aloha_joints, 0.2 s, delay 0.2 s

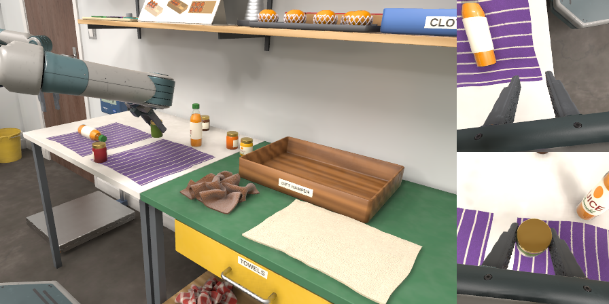R joints 76 20 -92 96 38 -78 -97, 737 -30 75, 61 0 -79, 0 -100 0, 51. L joints 98 67 -102 130 -91 84 -28, 455 335 147, 0 -1 -100, -100 2 0, 45. Torso joints 688. Base. Camera -195 -1180 529, 72 59 -36, 64 -77 3
[1.705, 1.161, -1.782, 2.267, -1.589, 1.459, -0.490, 0.35, 1.320, 0.340, -1.603, 1.681, 0.661, -1.367, -1.689, 0.40, 0.688, 0.000, 0.000, 0.000]

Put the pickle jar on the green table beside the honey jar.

[1.705, 1.161, -1.783, 2.266, -1.589, 1.459, -0.491, 0.35, 1.322, 0.566, -1.602, 1.814, 0.672, -1.297, -1.751, 0.35, 0.688, 0.000, 0.000, 0.000]
